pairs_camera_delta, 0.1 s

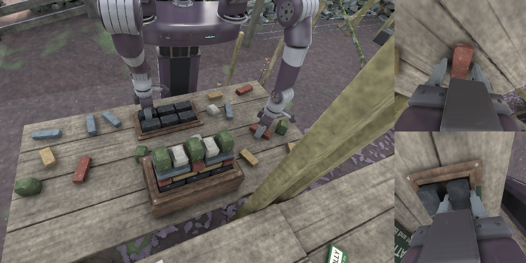R -229 -84 891, -9 61 79, -36 -76 55, 45. L 299 -6 910, -9 60 80, 58 -62 53, 61. Base. Camera 1513, 8 -61 -79

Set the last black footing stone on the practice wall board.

R: position x=+0 y=+1 z=+2 rotation rx=+0.1 ry=+0.0 rz=+0.0 grip=-9 | L: position x=+0 y=+2 z=+4 rotation rx=-0.2 ry=+0.0 rz=+0.0 | base forward=+0 left=+0 turn_left=+0.0
